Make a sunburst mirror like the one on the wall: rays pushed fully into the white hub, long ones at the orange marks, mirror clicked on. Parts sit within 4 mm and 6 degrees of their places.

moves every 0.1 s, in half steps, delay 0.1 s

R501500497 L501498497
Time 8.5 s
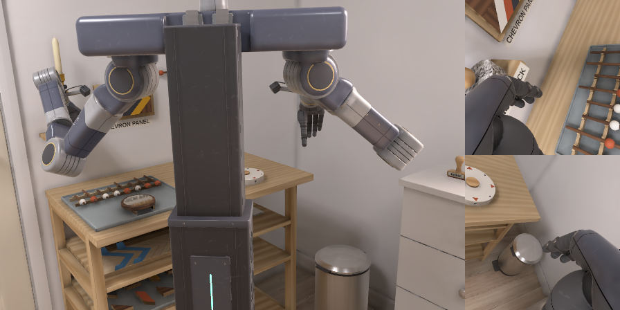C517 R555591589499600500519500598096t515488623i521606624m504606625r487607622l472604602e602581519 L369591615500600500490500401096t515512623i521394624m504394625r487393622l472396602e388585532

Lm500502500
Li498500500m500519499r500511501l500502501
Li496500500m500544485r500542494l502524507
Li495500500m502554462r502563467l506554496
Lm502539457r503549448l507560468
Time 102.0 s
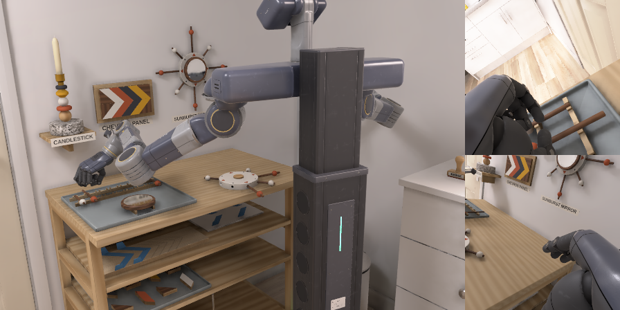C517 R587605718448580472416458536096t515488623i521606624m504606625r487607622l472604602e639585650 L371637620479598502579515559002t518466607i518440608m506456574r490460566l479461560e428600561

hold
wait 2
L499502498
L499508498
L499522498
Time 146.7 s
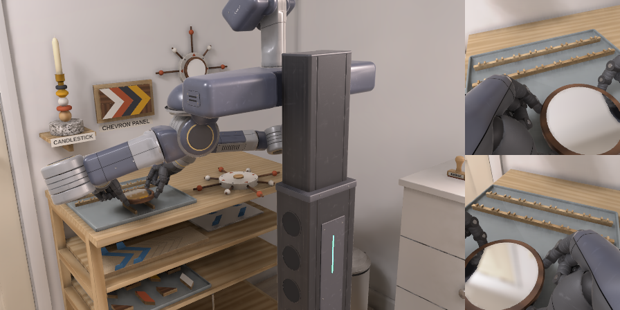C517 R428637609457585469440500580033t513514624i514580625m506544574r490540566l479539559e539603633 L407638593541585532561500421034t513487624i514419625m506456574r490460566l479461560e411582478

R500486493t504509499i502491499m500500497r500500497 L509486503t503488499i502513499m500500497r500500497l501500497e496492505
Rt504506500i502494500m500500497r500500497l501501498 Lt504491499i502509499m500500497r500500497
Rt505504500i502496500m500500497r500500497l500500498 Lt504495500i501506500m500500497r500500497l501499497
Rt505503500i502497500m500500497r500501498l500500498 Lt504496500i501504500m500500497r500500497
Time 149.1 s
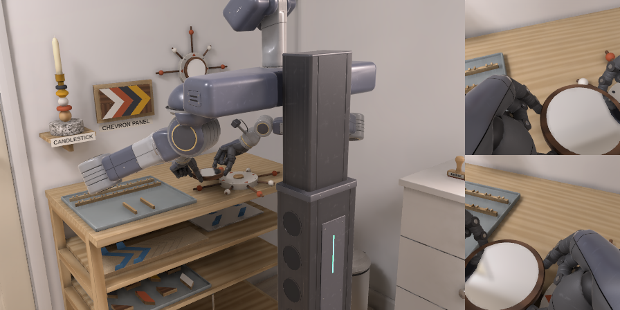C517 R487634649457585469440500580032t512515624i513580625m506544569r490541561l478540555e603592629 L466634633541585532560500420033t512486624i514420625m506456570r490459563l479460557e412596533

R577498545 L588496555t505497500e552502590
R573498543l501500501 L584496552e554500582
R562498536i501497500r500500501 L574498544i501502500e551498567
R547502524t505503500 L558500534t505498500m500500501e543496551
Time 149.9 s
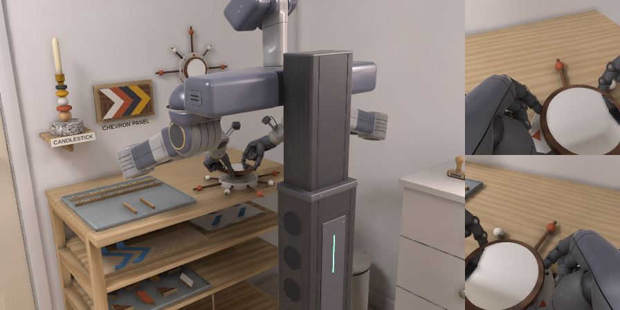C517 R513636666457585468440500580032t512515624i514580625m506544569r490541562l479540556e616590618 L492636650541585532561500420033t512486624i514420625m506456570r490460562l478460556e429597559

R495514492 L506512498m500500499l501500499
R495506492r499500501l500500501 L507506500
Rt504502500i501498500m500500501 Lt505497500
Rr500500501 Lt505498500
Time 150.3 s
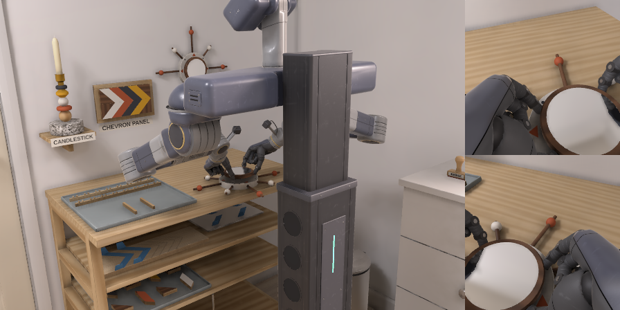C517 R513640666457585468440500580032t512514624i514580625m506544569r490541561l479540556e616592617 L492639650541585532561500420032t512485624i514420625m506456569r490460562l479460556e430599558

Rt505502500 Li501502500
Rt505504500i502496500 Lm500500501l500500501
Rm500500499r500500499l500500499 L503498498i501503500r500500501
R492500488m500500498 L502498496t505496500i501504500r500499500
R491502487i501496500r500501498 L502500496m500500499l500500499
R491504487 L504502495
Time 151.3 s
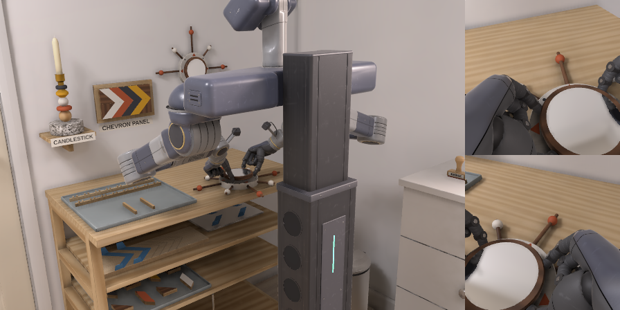C517 R513641666457585469440500580032t512515624i514580625m506544568r490541560l478540555e616593617 L492641650541585532561500420032t512486624i514420625m506456569r490459562l479460555e429600558

Rt504502500 Lt505498501
Lt505497501i502504500
Lm500500499r500500499l501500499
Rt504503500i501496500 Lt505496500
R496502493t504504500 L504502499i501504500
R499502496m500500499r500500499 L502502499m500500499r499500499
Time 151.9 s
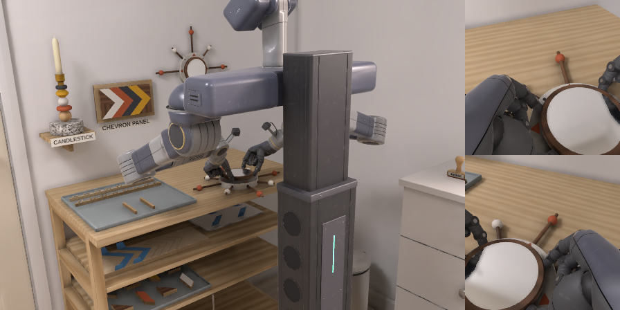C517 R513641666457585468440500580032t513515624i514580625m506544569r490541561l479540555e615593617 L492641650542585532560500420032t512485624i514420625m506456569r491459562l479460556e429600557

R502504499 L498502497
R504504502t502503500i501497500 L495502496t503498500i500503500
R507500503t499501500i500499500 L492500495t500499500i500501500
R508496505t498499500i499502500m500500501r500500501 L491494494t498501500i500498500m500500501r501500500
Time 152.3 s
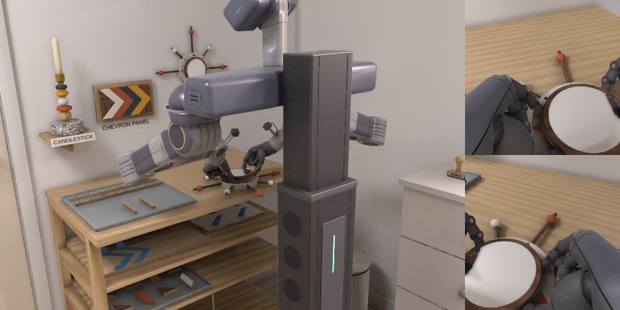C517 R514641667457584468440500580031t516515624i515578625m506544568r490541561l479540555e615594617 L491641649542585532560500420031t515485624i514422625m506456568r490459561l479460555e429600557

R507484503t498497500i499504500 L493482493t498503500i500496500e490486499
R502470499t499496500 L497472495t499504500m500500502r500500502l500500501
R491474489t500497500i500502500m500500502r500500502l500500502 L509476503t500503500m500500503l500500502
R481486482i501501500m500500504 L519486511t501501500m500500504
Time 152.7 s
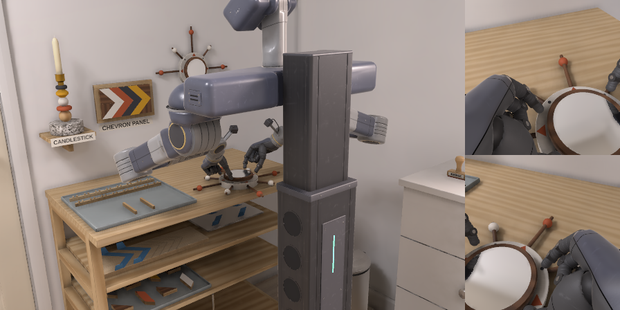C517 R515638667457585468440500580035t514513624i514582625m506544569r490541561l479540555e616592617 L490637649542585532560500420035t513488624i514418625m506456570r490459562l479460556e427598556

R478496481t501499500m500500504 L522496515r500500502l500500502
R480498484r499500502l500500502 L520498513i501500500m500500502r500500502
R487498487 L513498508t501500500
Rm500500501 Lr500501501l500500501
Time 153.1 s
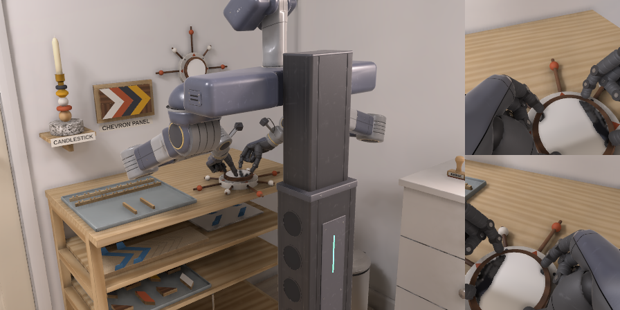C517 R510637664457584468440500580036t515512624i515583625m506543573r490541564l479540558e615592618 L495636652542585532560500420036t514488624i515418625m506457574r490459565l478460558e431598561

R498498497r500499501l500500501 Lr500501501
hold
Rr500499501 Lr500500501l501501501
L501500497
hold
R499498496 L499500496
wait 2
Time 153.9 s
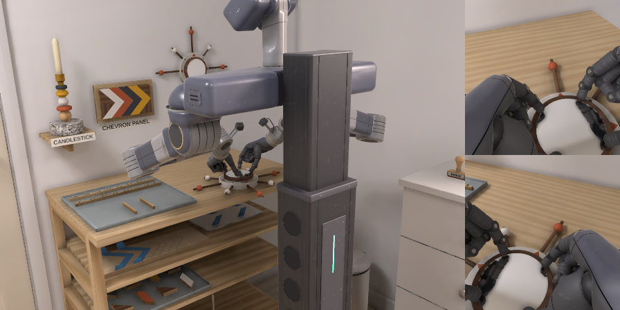C517 R510637664457584468440500580037t515511624i515583625m506543574r490540566l478539559e615592618 L495637652542585532560500420036t515488624i515418625m506457574r490460566l479461560e431598561

hold
R501500497 L499502498
R501504497 L498506497500502500500
R501508497501500497500e499494506 L498508497
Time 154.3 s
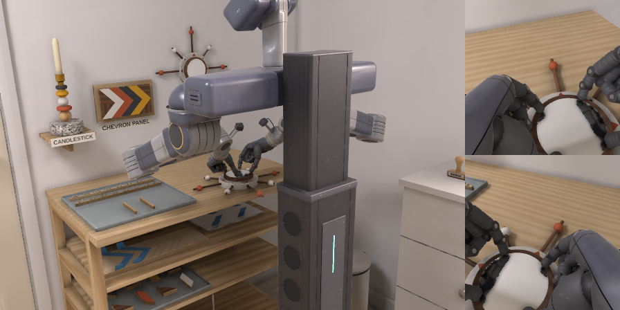C517 R510637663457584468440500580037t515511624i515583625m506543574r490540566l478539559e615592618 L495637652542585532560500420036t515488624i515418625m506457574r490460566l479461560e431598561

R499508498 L499510496
R499510498 L501512497499500498500e500500500
R501512497 L499514498t498501500i499500500
Rt499500501 L500514500
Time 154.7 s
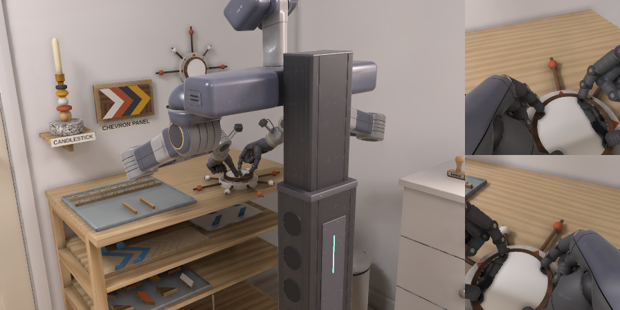C517 R510638664458585468440500580037t516511624i515582625m506543574r490540566l478539559e615591619 L495638652543584532560500420036t516488624i516418625m506457574r490460566l479461560e431598560

Lt498501501
L501514497t497501501
R498512497500502500500t498500500i499499500
Li498499500
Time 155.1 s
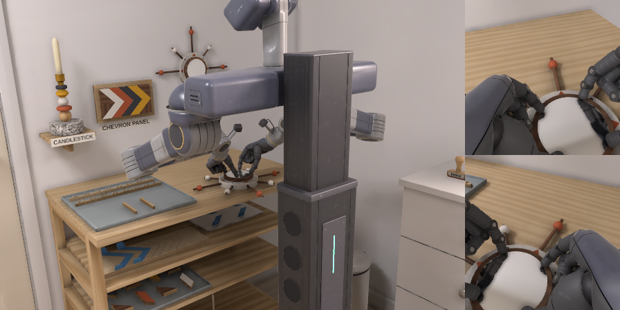C517 R510638664458585468440500580037t516511625i515582625m506543574r490540566l478539559e615591619 L494638652543584532559500420036t517488625i516418625m506457574r490460566l479461560e431598560

Rt497500500 Lt496501500
R499510496t497501500 L502512499
R499502496 L501506497
R501492494i499500501 L501494494t496501499
R508470495 L501472487
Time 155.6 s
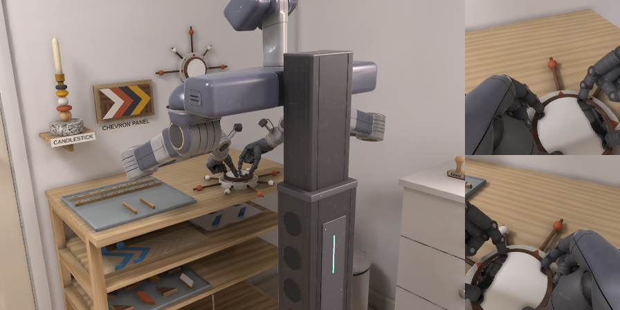C517 R510638664458585468440500580036t515511625i515582625m506543574r490540566l478539559e615591619 L494638652543584531559499420036t516488625i515418625m506457574r490460566l479461560e431598560

R518446491t499496500i500504500 L501448476t497506499i499495500e486478500
R533434485t501488500i501512499 L500434460t501512500i500488500e478472495
R544432483 L499430451t502511500i501489500e477474491
R546436482 L499434451t503506500e480476492
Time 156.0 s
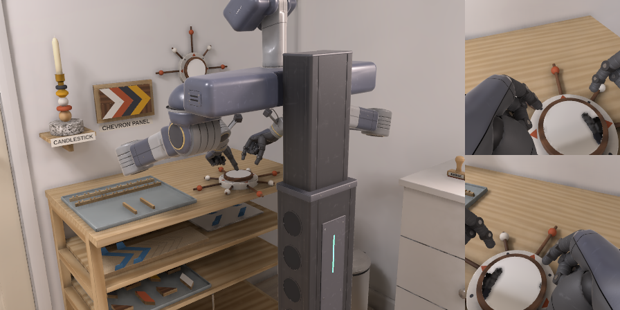C517 R516626662458585469441500580048t514504625i515590625m506543574r490540566l478539559e619587616 L494627646543585531560500420049t513497624i514409625m506457574r490460566l479461560e428594560

R541442485t501497500i500502500 L499442455e481478493
R528460491 L498460468e488484496
R514478493 L498478482
R505492497 L500490493
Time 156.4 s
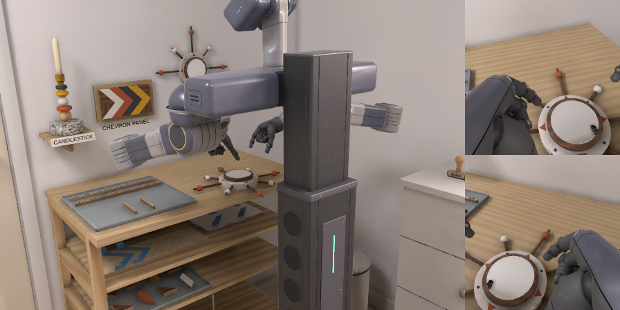C517 R523616660457585469441500580055t515499625i515594625m506543574r490540566l478539559e625581610 L494616638543585532560500420054t515500624i515406625m506457574r490460566l479461560e424590558

hold
hold
hold
hold
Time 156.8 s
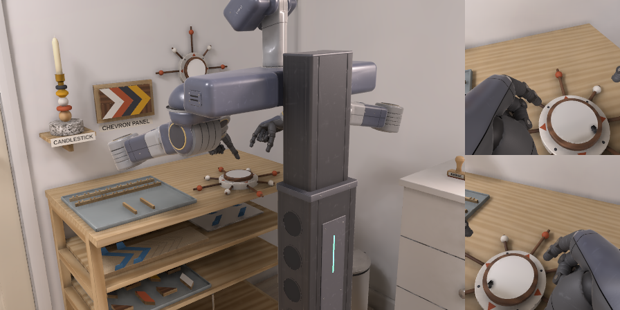C517 R524615660458585468440500580055t515499625i515594625m506543574r490540566l478539559e625581610 L494615638543585531560499420054t515500624i515406625m506457574r490460566l479461560e424589558

hold
hold
hold
hold
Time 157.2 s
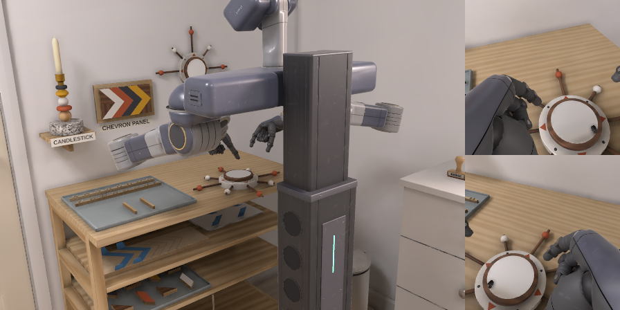C517 R524615660458585468440500580055t515499625i515594625m506543574r490540566l478539559e625581610 L494615638543585531560499420054t515500624i515406625m506457574r490460566l479461560e424589558

hold
hold
hold
hold
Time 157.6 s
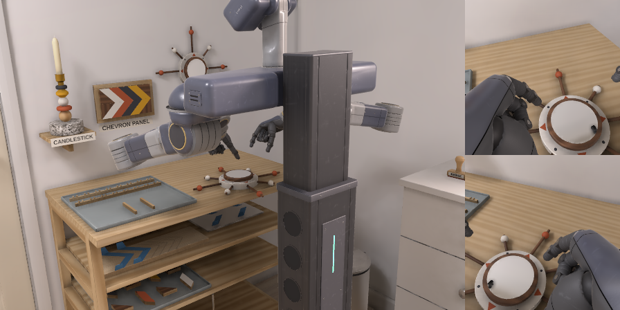C517 R524615660458585468440500580055t515499625i515594625m506543574r490540566l478539559e625581610 L494615638543585531560499420054t515500624i515406625m506457574r490460566l479461560e424589558

done
